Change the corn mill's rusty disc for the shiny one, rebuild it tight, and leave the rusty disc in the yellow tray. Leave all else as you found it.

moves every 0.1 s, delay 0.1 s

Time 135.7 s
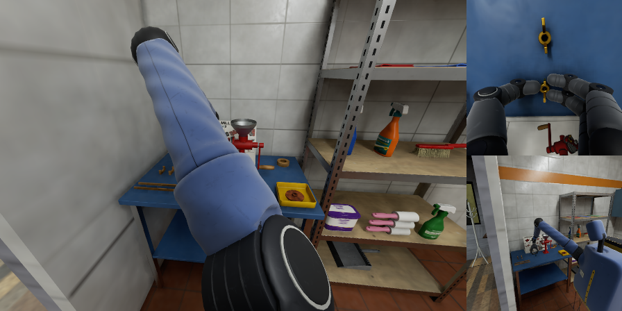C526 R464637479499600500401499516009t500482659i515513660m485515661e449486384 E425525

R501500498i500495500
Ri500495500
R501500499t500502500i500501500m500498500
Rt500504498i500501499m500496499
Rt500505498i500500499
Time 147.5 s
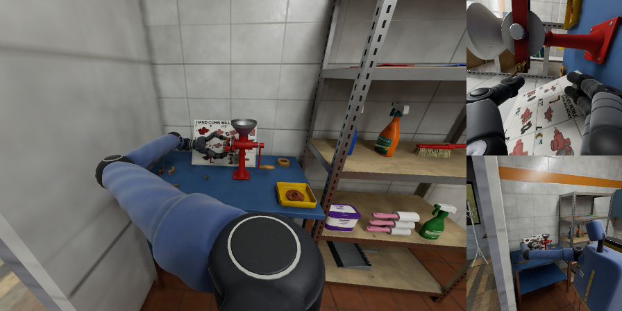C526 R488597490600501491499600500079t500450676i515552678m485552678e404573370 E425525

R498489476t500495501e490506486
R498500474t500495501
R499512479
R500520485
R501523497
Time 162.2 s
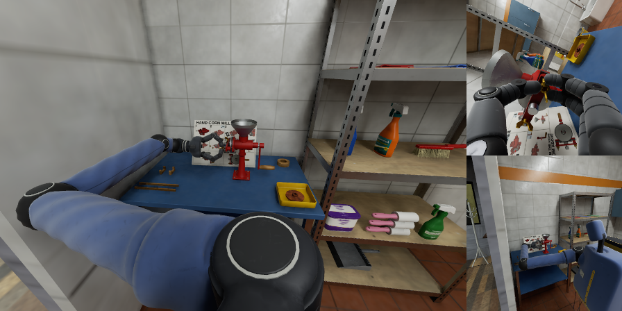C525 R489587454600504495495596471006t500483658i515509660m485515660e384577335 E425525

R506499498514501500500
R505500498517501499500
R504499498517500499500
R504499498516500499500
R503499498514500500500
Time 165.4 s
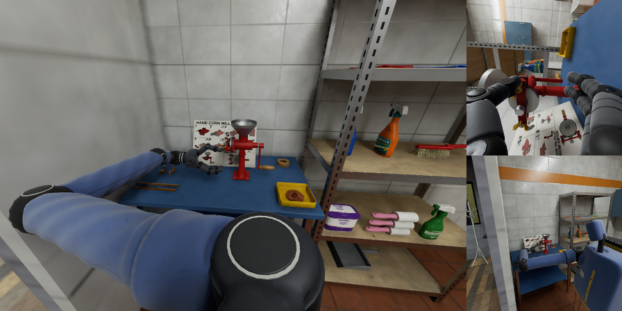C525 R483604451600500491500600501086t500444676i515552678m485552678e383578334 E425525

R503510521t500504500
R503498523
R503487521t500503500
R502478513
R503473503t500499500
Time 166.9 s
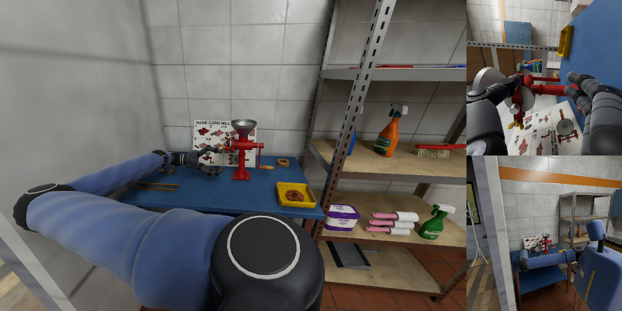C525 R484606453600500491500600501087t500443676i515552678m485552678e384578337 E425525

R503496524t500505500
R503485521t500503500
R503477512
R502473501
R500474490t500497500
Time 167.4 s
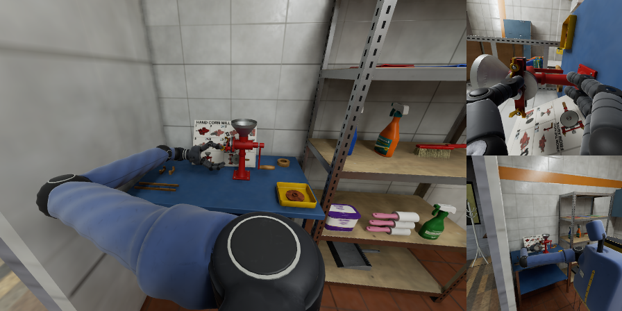C526 R485600461600501490499600501079t500450676i515552678m485552678e387575343 E425525

R499479481t500496501e494501485
R499490475t500495501e493506482
R499501474e493507482
R499513479e496507487
R499520486
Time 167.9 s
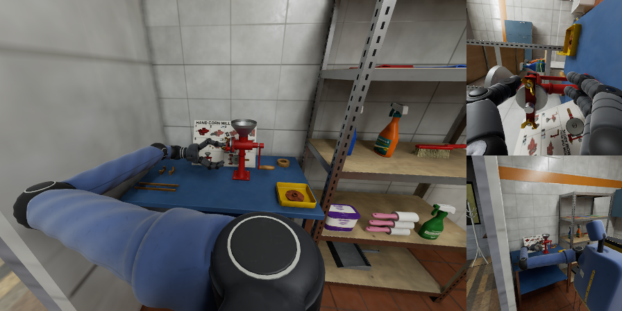C525 R484596452600501491499600500085t500444677i515552678m485552678e383576335 E425525

R501523497
R501522508t500502500
R503515517
R503506522t500504499
R503494523t500504499
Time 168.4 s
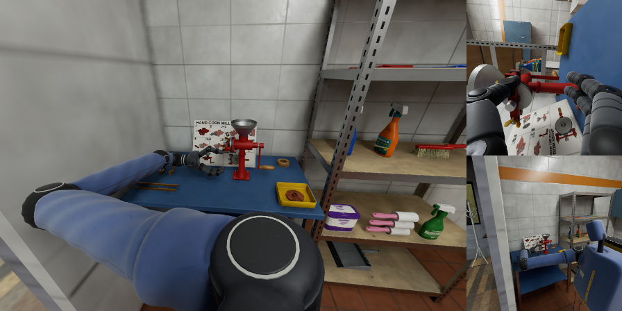C525 R484606455600500491500600501086t500444677i515552678m485552678e385578337 E425525

R503484520t500503499
R503476510
R502473499
R500475488t500497501
R499481480t500496501
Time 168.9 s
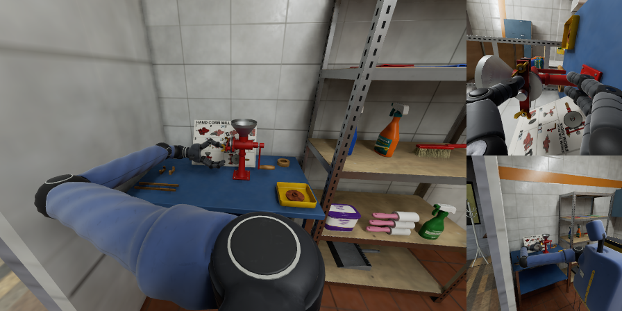C526 R485597460600501491499600501079t500450676i515552678m485552678e386575341 E425525

R499492476t500495501
R498502474
R499514480t500497500
R499521488
R501523500t500501500
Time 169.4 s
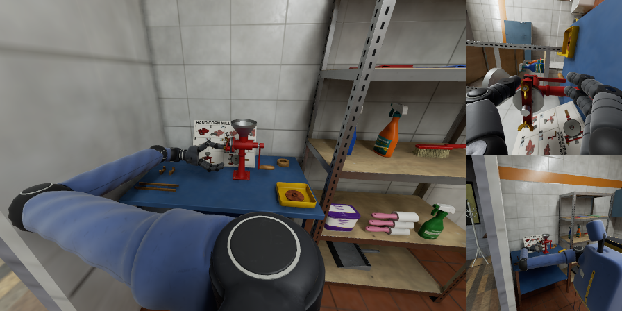C525 R484600450600500491500600500087t500443677i515552678m485552678e383577333 E425525

R502521509t500503500
R503514518t500504500
R503505523t500505500
R503492522t500505500
R503482518
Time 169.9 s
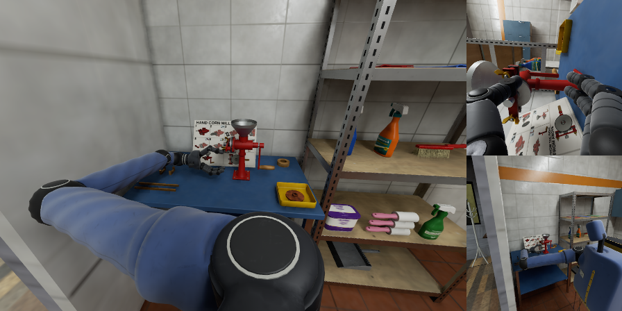C525 R485606459600500490500600501081t500448677i515552678m485552678e387578342 E425525

R502475508
R502472498t500498500
R500476487t500497500
R499483479t500495500e493502485
R499495475e493507483
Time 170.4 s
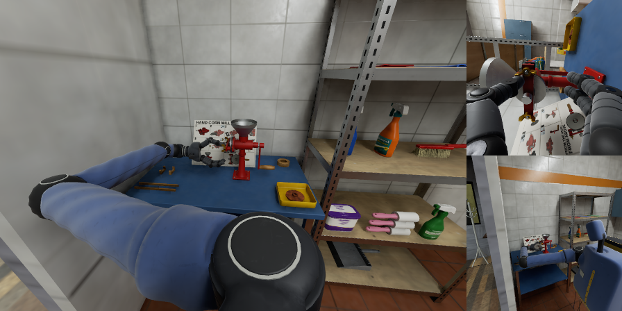C525 R485595457600501491499600500081t500449677i515552678m485552678e385575339 E425525

R499503476t500496500e494508484
R500505485t500498500
R500502494
hold
Rt500502500
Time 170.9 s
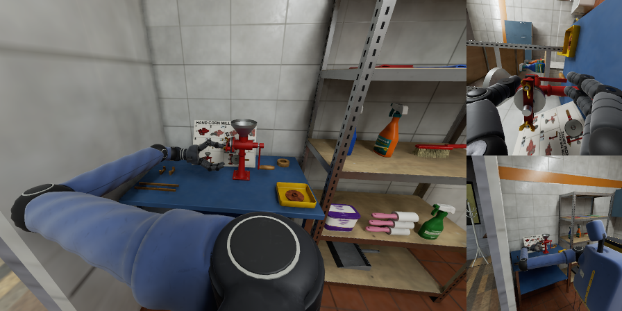C525 R485597451600500491500600500086t500443677i515552678m485552678e383577334 E425525

Rt500503500
R501499498t500504500
R501501497
R502503496t500504500
R502504496t500504500
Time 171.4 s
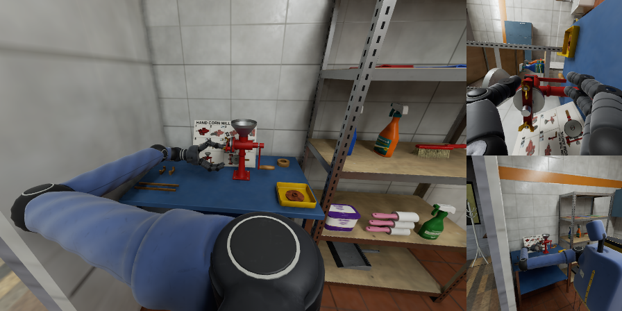C525 R485598451600500491500600500085t500445677i515552678m485552678e383577333 E425525

R501504496t500504500
R501504497t500504500
R501504497t500504500
R501504498t500504500
R500505498
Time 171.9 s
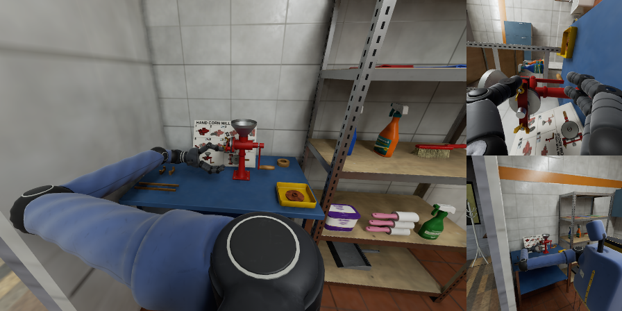C525 R485600450600500491500600500083t500447677i515552678m485552678e383578333 E425525

R500505499
R501505500
R501504501
R501504501
R501505502
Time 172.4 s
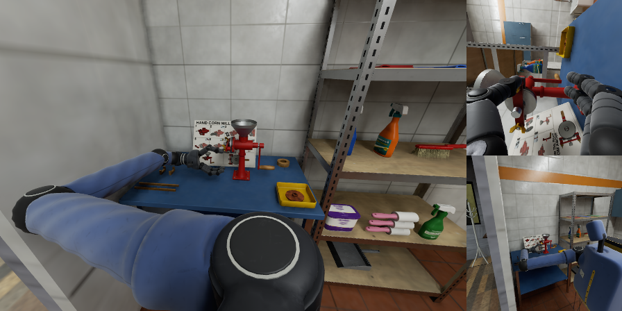C525 R485603450600500491500600501085t500445677i515552678m485552678e383578334 E425525

R501505503
R501504503t500507500
R501504504
R501504505t500509500
R501504505
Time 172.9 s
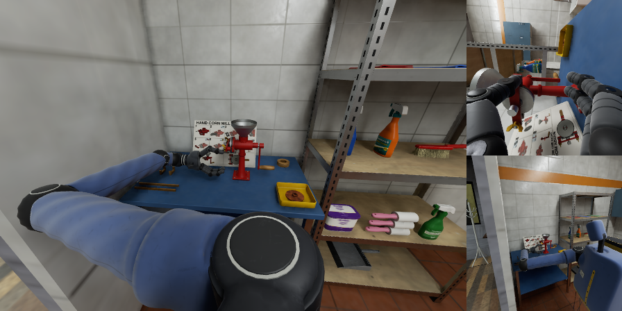C525 R485605452600500490500600502087t500443677i515552678m485552678e384578336 E425525

R501504506t500510499
R501504507t500512499
R502504508
R500498498500500500500t500514499
Rt500515499
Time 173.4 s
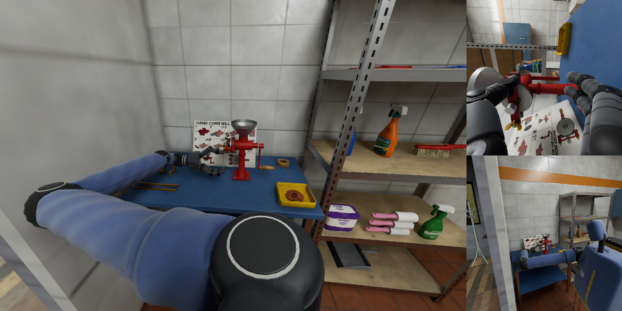C525 R485606454600500490500600505083t500447676i515552678m485552678e385578338 E425525

Rt500511500
Rt500496501
Rt500492501
Rt500491500
R500498498498500500500t500493500
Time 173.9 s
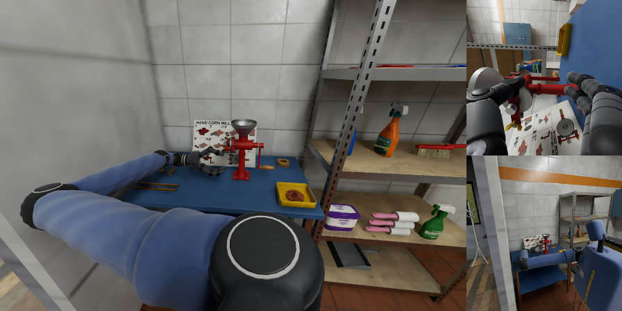C525 R485606453600500490500600503080t500450677i515552678m485552678e384578336 E425525

R500497496497499500500t500495500
R494497496497499500500t500496500
R485498500t500497500
R476496506t500500501
R471491512t500501500
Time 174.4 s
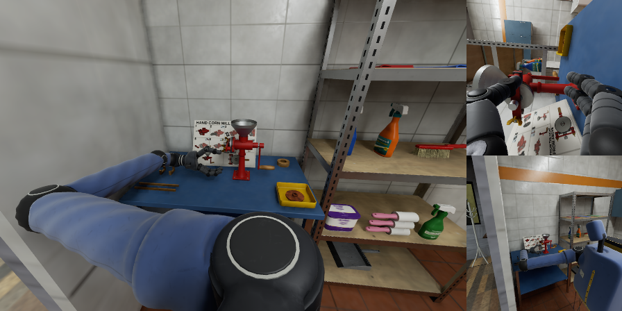C525 R479605453600500491500600499085t500445677i515552678m485552678e384578335 E425525

R470486517
R473481520
R478481518
R484484514
R490489508
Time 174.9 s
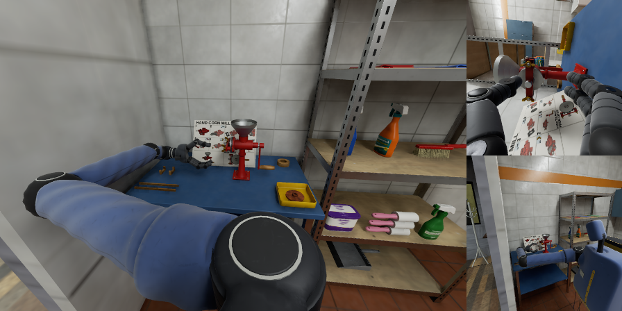C525 R466598462600500491500600499084t500446676i515552678m485552678e385572340 E425525

hold
hold
hold
R501498499
hold
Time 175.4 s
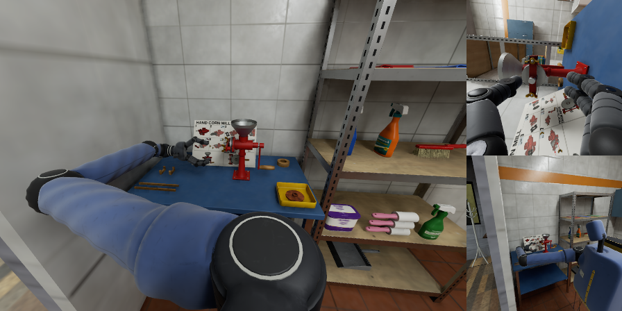C525 R465597463600500491500600499084t500446676i515552678m485552678e386571342 E425525

hold
hold
hold
hold
hold
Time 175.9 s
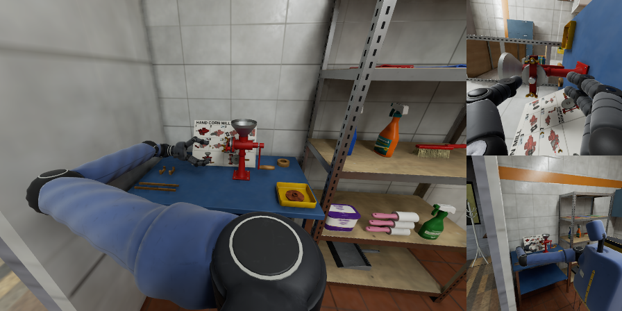C525 R465597463600500491500600499084t500446676i515552678m485552678e386571342 E425525

done
